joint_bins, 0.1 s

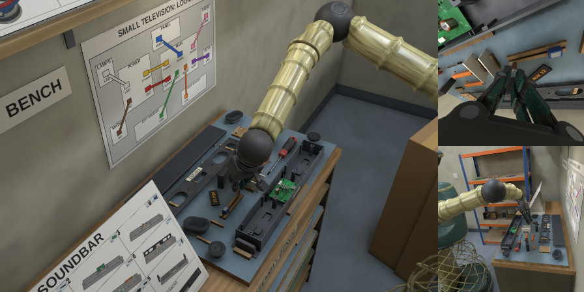R joints 111 30 63 108 83 88 -46, 741 -120 84, 23 -39 -89, 85 52 0, 11. Torso joints 570. Base. Camera 631 727 897, 15 -77 -62, -98 -18 -1

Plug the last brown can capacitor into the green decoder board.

131 128 129 129 131 129 128 15 127 128 128 128
